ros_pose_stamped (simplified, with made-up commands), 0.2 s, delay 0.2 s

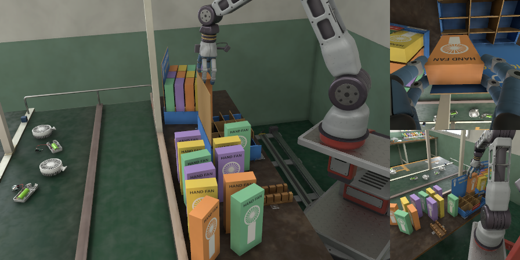R 455 -535 276, 8 -6 -99, 59 80 0, 81, tips 18 -49 147, 18 48 147, -18 48 147, -18 -49 147. Base. Camera 1546 492 834, -62 -63 -47, -70 72 -4
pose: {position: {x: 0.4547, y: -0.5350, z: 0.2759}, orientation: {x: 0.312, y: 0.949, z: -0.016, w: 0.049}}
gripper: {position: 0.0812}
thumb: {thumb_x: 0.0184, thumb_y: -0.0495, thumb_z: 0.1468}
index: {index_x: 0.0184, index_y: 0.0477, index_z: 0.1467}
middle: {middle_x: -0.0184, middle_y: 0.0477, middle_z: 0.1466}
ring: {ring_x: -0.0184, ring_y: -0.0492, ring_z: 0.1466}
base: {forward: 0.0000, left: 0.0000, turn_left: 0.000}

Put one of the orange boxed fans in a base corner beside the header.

pose: {position: {x: 0.4551, y: -0.5310, z: 0.2433}, orientation: {x: 0.312, y: 0.949, z: -0.016, w: 0.050}}
gripper: {position: 0.0663}
thumb: {thumb_x: 0.0184, thumb_y: -0.0377, thumb_z: 0.1465}
index: {index_x: 0.0184, index_y: 0.0281, index_z: 0.1455}
middle: {middle_x: -0.0184, middle_y: 0.0272, middle_z: 0.1454}
ring: {ring_x: -0.0184, ring_y: -0.0265, ring_z: 0.1453}
base: {forward: 0.0000, left: -0.0001, turn_left: 0.000}
